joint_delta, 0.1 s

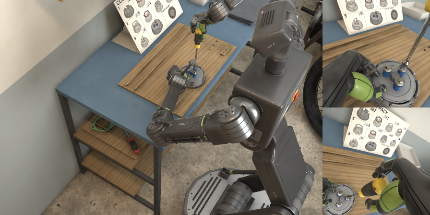R joints 128 53 -123 131 69 -84 107, 424 -243 276, 1 0 -100, 86 -51 1, 49, tips 15 15 125, 23 79 126, 7 79 125, -10 40 66, -21 39 59. L joints 52 11 -84 85 -147 35 -101, 441 -182 57, -21 -61 -76, -94 33 -1, 11, tips 18 -28 124, 17 -64 125, 7 -44 73, -10 -41 65, -21 -39 59. Torso joints 465. Base. Camera -167 980 1434, 34 -53 -78, -84 -55 1

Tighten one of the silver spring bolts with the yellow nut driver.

R524609477513474656203500t500500500i500500500r500501500l500500500 L497498495491502500497502t497501500i499498501m500500500r500500499l500500500 B500500500
